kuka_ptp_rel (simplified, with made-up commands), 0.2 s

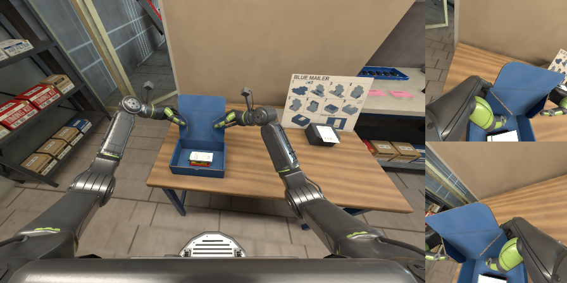R joints 36 12 -21 90 45 -70 65, 586 -23 180, -2 86 -51, 93 -17 -32, 37, tips 14 12 124, 21 64 126, 4 64 125, -12 65 121, -28 65 109. L joints 44 24 -19 73 71 -74 39, 599 130 183, -21 -83 -51, -94 4 33, 36, tips 14 -14 124, 21 -64 126, 4 -65 125, -12 -64 122, -28 -65 109. Torso joints 459. Base. Head 0 50. Camera 101 1 624, 64 0 -77, 0 -100 0

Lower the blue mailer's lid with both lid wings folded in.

R: PTP_REL {A1 0.14, A2 -0.16, A3 -0.07, A4 -0.26, A5 -0.09, A6 0.09, A7 -0.03}
R: GRIP(32.1)
R: SET_index({index_x 0.0, index_y -3.2, index_z 0.1})
R: SET_middle({middle_x 0.0, middle_y -3.1, middle_z 0.0})
R: SET_ring({ring_x 0.0, ring_y -3.1, ring_z 0.0})
R: SET_little({little_x -0.9, little_y -3.2, little_z 0.0})
L: PTP_REL {A1 0.05, A2 -0.17, A3 -0.12, A4 0.01, A5 -0.15, A6 0.10, A7 0.14}
L: GRIP(30.6)
L: SET_index({index_x 0.0, index_y 3.9, index_z 0.1})
L: SET_middle({middle_x 0.0, middle_y 3.0, middle_z 0.1})
L: SET_ring({ring_x 0.0, ring_y 3.4, ring_z 0.1})
L: SET_little({little_x -0.1, little_y 3.0, little_z 0.0})
